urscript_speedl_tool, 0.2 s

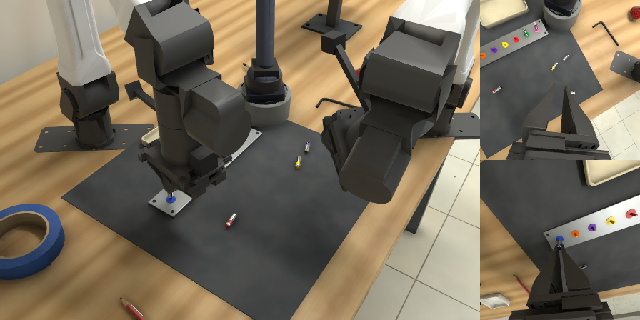R -98 491 496, 1 100 -1, 71 0 70, 7. L 135 429 535, -18 85 50, 96 4 28, 18. Camera 530, 1 67 75, 100 -1 0

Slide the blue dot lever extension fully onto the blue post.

speedl(in_tool([0.000, 0.000, 0.009, 0.00, 0.00, 0.00]), a=5) # right
rq_move(255) # right
speedl(in_tool([0.000, 0.000, 0.000, 0.00, 0.00, 0.00]), a=5) # left
rq_move(195) # left
